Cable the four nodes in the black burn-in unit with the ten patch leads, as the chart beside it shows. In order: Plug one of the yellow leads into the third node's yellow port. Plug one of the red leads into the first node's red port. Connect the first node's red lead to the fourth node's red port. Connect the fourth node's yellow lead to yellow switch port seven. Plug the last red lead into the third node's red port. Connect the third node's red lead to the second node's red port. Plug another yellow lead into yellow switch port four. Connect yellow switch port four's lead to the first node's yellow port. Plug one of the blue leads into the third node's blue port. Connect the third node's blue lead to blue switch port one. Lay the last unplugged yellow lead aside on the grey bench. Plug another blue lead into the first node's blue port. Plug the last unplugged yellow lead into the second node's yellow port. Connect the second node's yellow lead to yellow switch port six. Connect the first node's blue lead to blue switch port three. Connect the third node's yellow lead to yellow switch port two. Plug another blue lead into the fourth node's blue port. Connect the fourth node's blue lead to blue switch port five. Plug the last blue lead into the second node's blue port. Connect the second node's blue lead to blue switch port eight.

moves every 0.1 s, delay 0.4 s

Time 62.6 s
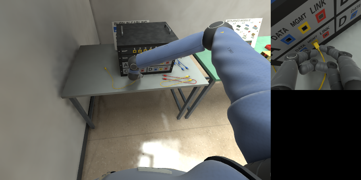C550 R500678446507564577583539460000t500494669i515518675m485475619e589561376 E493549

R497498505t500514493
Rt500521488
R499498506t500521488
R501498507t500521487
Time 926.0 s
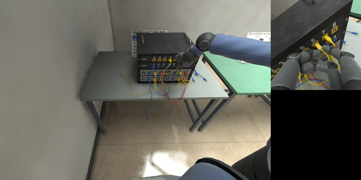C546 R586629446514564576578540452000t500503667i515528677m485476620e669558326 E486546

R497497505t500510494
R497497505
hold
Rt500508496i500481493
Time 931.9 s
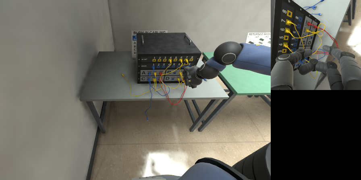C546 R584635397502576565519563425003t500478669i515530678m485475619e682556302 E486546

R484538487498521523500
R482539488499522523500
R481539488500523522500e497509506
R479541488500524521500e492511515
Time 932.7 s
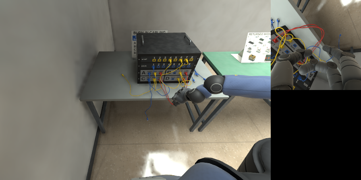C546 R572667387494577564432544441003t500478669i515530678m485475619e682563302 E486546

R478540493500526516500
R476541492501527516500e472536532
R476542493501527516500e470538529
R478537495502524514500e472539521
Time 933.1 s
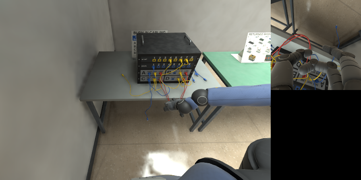C546 R565684383498577564409524468003t500478669i515530678m485475619e675573314 E486546

R480533496502522512500e475542513
R480533496502521511500
R480533497503522511500e474549503
R480534497504522511500e471548501
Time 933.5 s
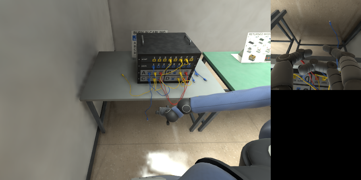C546 R556702381505576564400501507003t500478669i515530678m485475619e663588327 E486546

R477534498505522509500e468553499
R476535499506522508500e466555493
R474537499507523505500e462557491
R471542501508524502500e451557494
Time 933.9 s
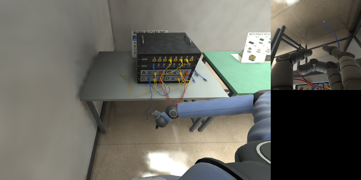C546 R548719380514576564411481542003t500478669i515530678m485475619e652609330 E486546

R469544502509525499500e440551503
R468542505508524496500e433544509
R470540506506521493500e431540507
R470540510505518493500e429536504
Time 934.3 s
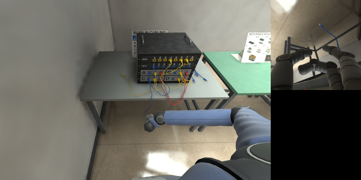C546 R538736380528573562432469567003t500478669i515530678m485475619e638634325 E486546

R469543517505515495500e428531502
R471543525503511496500
R478539532
R489529532
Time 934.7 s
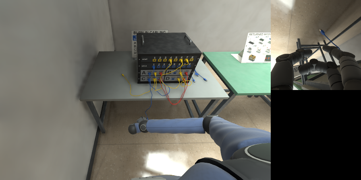C546 R527755382554564555456466583003t500478669i515530678m485475619e611656325 E486546

R504514526
R512501517
R510497509
hold
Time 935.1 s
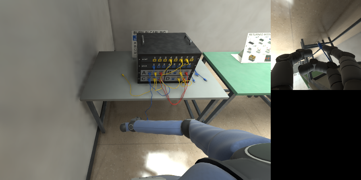C546 R517773392565559548467465587003t500478669i515530678m485475619e583667326 E486546

hold
hold
hold
hold
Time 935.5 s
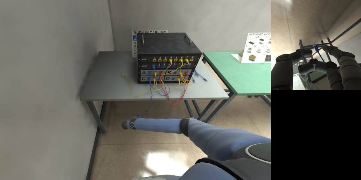C546 R520776398564560549466464587003t500478669i515530678m485475619e581666328 E486546

R501498501
hold
hold
hold
R505502502498503501500
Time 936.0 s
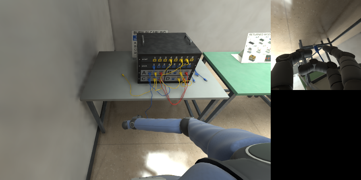C546 R520776398563560549466464587003t500478669i515530678m485475619e581666328 E486546

R511506506496505502500
R515508507495506502500
R513506507495505503500
R508503503497503502500
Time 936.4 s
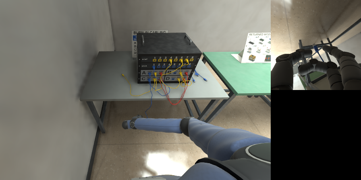C546 R521775399563560549466464587003t500478669i515530678m485475619e581665328 E486546

R503500501
hold
hold
R505497502
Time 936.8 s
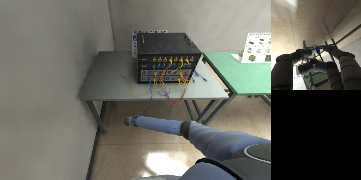C546 R526779401565565540474470592003t500478669i515530678m485475619e582669323 E486546

R510497504
R512497505
R511498504499500500500
hold
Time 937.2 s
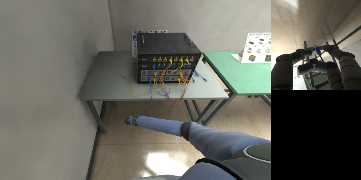C546 R527779402565566539475470592003t500478669i515530678m485475619e582669322 E486546

R502498500
hold
hold
hold
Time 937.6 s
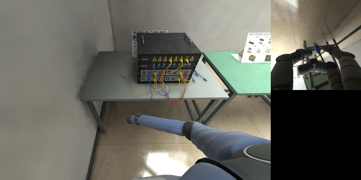C546 R531779404565566539475471592003t500478669i515530678m485475619e585668322 E486546

Rt500516499i500488499
Ri500481494
Rt500516498i500481494
Rt500511498i500482493
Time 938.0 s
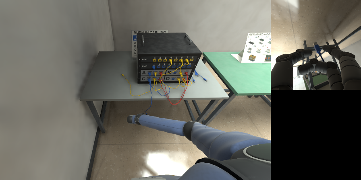C546 R532779404565566538475471592003t500478669i515530678m485475619e586668322 E486546

Rt500519492i500482492
Rt500522489
Rt500522488
Rt500522488
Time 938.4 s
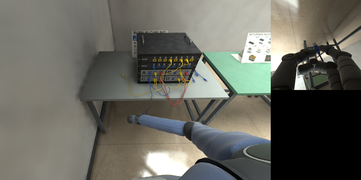C546 R532779404565566538475471592000t500490669i515518675m485475619e585668322 E486546

hold
Rt500518489
hold
hold
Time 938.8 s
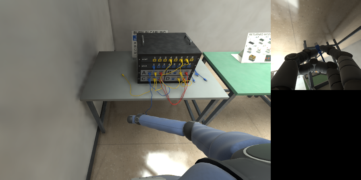C546 R532779404565566538475471592000t500496669i515522676m485475619e585668322 E486546

R503490494501496500500
R508480489501492501500
R514468483500488503500
R517460478500484504500
R520454474500482503500
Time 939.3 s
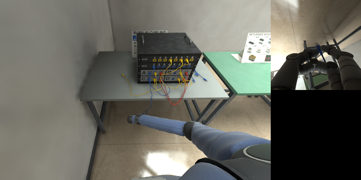C546 R532779404565566538475471592000t500498670i515524676m485475619e585668322 E486546

R520452474499482503500
R519451476498481503500
R519451477498480502500
R518452480497480501500
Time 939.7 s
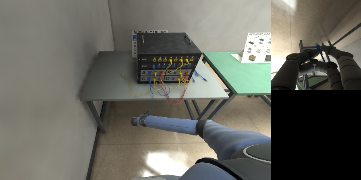C546 R536767397554568549460469586000t500498670i515524676m485476619e606660322 E486546

R519452482495479499500
R518452485494478497500e544441502
R518450487494477495500e543442495
R516452492495477492500e538449490
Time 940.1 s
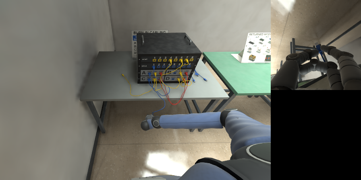C546 R543750388538571560442468575000t500498670i515524676m485476619e632638328 E486546

R514455496495476489500e532454490
R513457499496476487500
R512458501497477487500
R511460502498477487500
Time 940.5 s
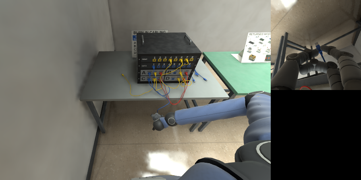C546 R551727380518574564418476551000t500498670i515524676m485476619e650610331 E486546

R511461503498477486500
R510461504498477486500
R509462505499478486500
R509464505500478486500
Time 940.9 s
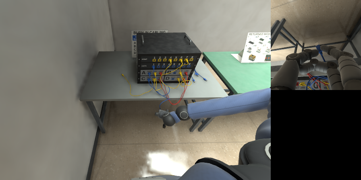C546 R557709380508576565402493520000t500498670i515524676m485476619e661592328 E486546

R508464505500478486500
R507464505501478486500
R506465505501478486500
R506466505501478485500
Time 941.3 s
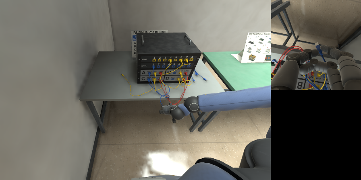C546 R561693381501576565402513486000t500498670i515524676m485476619e670579321 E486546

R504466505501478485500
R503467506501479484500e507483490
R502468506500479484500
R500468506500480483500
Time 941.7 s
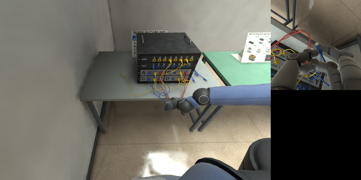C546 R565679384495576565417533456000t500498670i515524676m485476619e676570312 E486546

R499470505501481482500
R498471506501481482500
R497473507501481482500
R496475508500481482500
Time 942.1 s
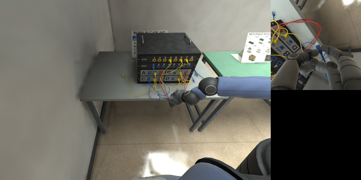C546 R566667386492576564441548435000t500498670i515524676m485476619e679563308 E486546

R495477509500481481500
R493479509499481482500
R493481510499481481500e487490522
R492483511499482481500
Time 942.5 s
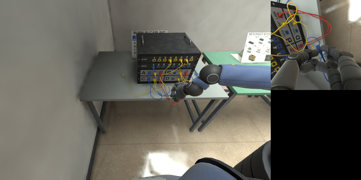C546 R566654389492578563480560423000t500498670i515524676m485476619e678560311 E486546

R491485512499483481500
R490487512499483480500e478488531
R490487514501482479500e477482530
R488490517502483480500e476479528
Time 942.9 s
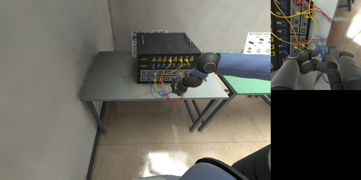C546 R565646393495580560520560422000t500498670i515524676m485476619e673557319 E486546

R487493521503483480500e474476529
R486494526505483480500e471473530
R487498529506484480500e471473527
R489499532506487484500e478484520
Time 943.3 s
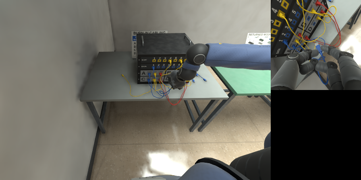C546 R562641399502580559556548433000t500498670i515524676m485476619e664552332 E486546

R491502533505491489500e487497512
R495504529503495495500
R498504524501498498500
R499502513
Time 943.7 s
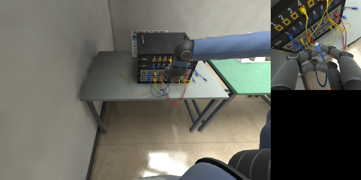C546 R557639410509575566582532453000t500498670i515524676m485476619e652539345 E486546

R498499504
hold
hold
hold
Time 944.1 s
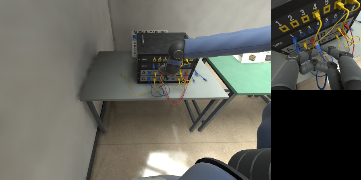C546 R555641424511571569589524462000t500498670i515524676m485476619e647539350 E486546

hold
R499499498
R498499497
hold
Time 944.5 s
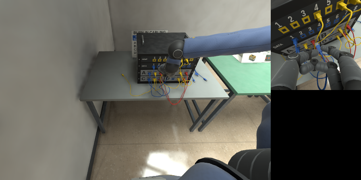C546 R555641425510571570589524462000t500498670i515524676m485476619e647539350 E486546

hold
hold
R499498499
hold
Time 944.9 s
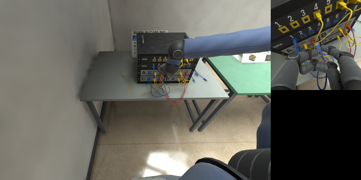C546 R555641425510571570589525462000t500498670i515524676m485476619e647539350 E486546

R499499506
R499501514
R499503520499500501500
R500503523
R500503523e499503502
R500502519500501500500
R499500512
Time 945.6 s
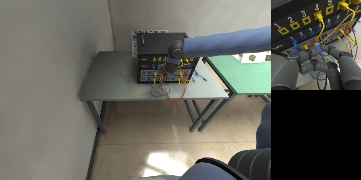C546 R555641428510571570589525462000t500498670i515524676m485476619e646540350 E486546

hold
hold
hold
hold
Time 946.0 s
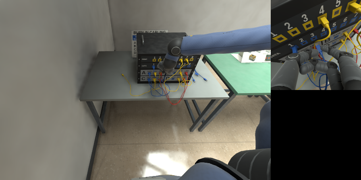C546 R555643438511572569589525460000t500498670i515524676m485476619e644540352 E486546

hold
hold
hold
hold
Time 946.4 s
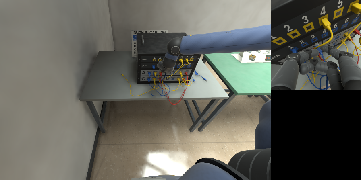C546 R555644439511572569588525460000t500498670i515524676m485476619e644541352 E486546

R499499503499499501500
R499499507
hold
hold
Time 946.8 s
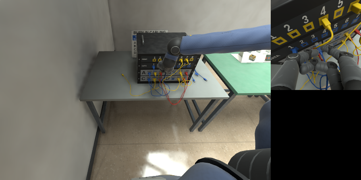C546 R555644439511572569588525460000t500498670i515524676m485476619e644541352 E486546

hold
R499498499
hold
hold
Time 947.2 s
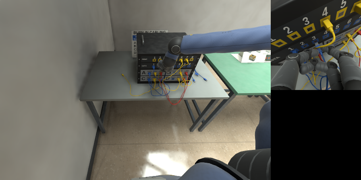C546 R555644441509573568588525461000t500498670i515524676m485476619e645541352 E486546

R499498500
R499498502
R499498502501501501500
R499498502
R499498501
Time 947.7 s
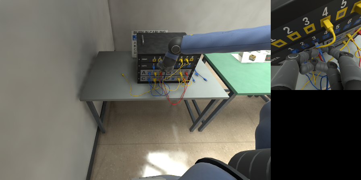C546 R555644442509573568588525461000t500498670i515524676m485476619e645541351 E486546

R499498501
R499498501500500501500
R499498501500500502500
R499498501500500503500
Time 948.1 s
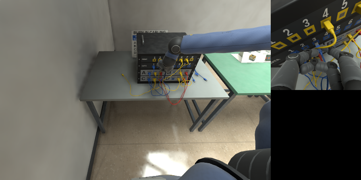C546 R555644443509572568588526460000t500498670i515524676m485476619e645541352 E486546

R499498501500500501500
R499499501500500498500
R499499502500500496500
R498500501500500495500
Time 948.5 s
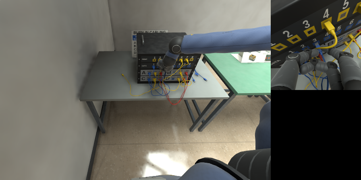C546 R555644444508573568587528460000t500498670i515524676m485476619e645542351 E486546

R498499500500500496500
R499499500
R500499501501500500500
R500499501501500502500
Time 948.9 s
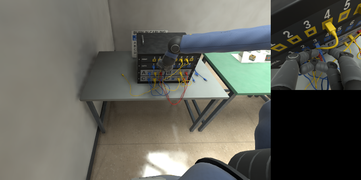C546 R555644445510573568588526460000t500498670i515524676m485476619e644542352 E486546

R500498501500500503500
hold
hold
hold
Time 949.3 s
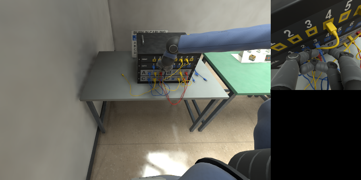C546 R555644445511572569588524460000t500498670i515524676m485476620e642541354 E486546

hold
hold
hold
hold
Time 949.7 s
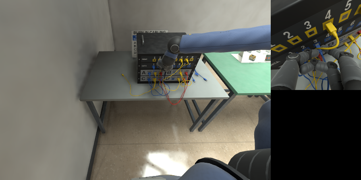C546 R555644445510572568588526460000t500498670i515524676m485476620e644542353 E486546

R499498501
R499498504
hold
hold
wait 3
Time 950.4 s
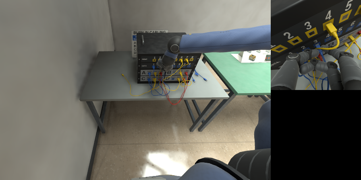C546 R555644446510572568588526460000t500499669i515525676m485476620e644542353 E486546

R499499505
R498499507
hold
hold
hold
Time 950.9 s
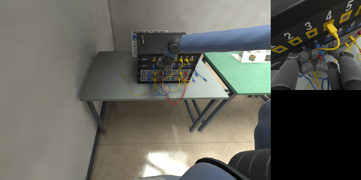C546 R555644446510573568588526460000t500499669i515525676m485476620e643542353 E486546

hold
R499499506
R499499507
hold
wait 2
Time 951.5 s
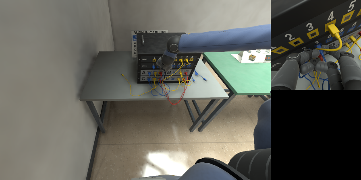C546 R554644447510573568588526460000t500500668i515526676m485476620e643542354 E486546

hold
hold
R500498498
R500498494
R499499494
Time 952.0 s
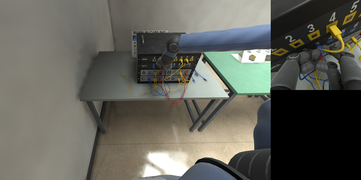C546 R554644448510573568588526460000t500501668i515527677m485476620e642542354 E486546

hold
R499498495
hold
hold
hold
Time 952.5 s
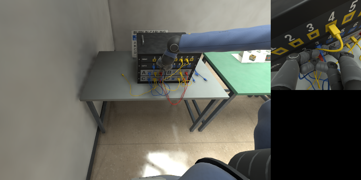C546 R554644447510572568588526460000t500500669i515526677m485476620e643542353 E486546

Rt500497500i500486495
Rt500480507i500513500
Rt500486503
Rt500489500i500514501
Rt500492499
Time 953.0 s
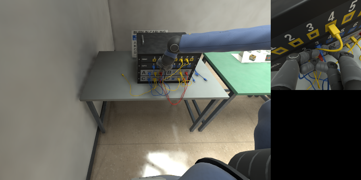C546 R554644447509572569588526460000t500500669i515526677m485476620e643542352 E486546

Rt500499498i500500501
Rt500503497i500497500
Rt500505497i500496500
Rt500504498
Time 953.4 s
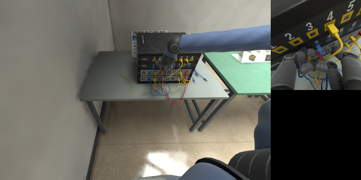C546 R554644446509572568588526460000t500485672i515536677m485475619e643542353 E486546

hold
hold
R499492492
R499486482
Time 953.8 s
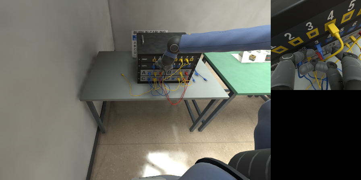C546 R554644446510572568588526460000t500484670i515536678m485475619e643542353 E486546

R499481469
R499480460e510492490
R500481453500500500500e510491490
R500484451e509490490
